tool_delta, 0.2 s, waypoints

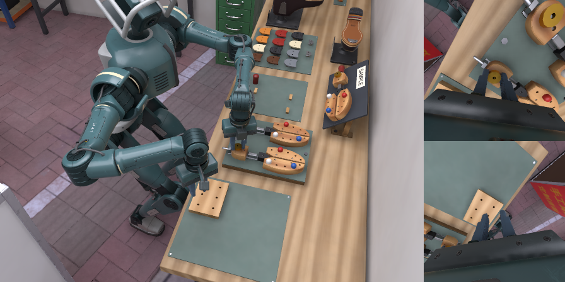R -47 928 647, 0 100 0, -88 0 -48, 26. L 86 998 882, 0 100 0, 99 0 17, 26. Base. Camera 1058, 0 74 67, 100 1 0

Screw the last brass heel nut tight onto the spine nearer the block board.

R500500500499500499500 L500500500500500497510 B500500500
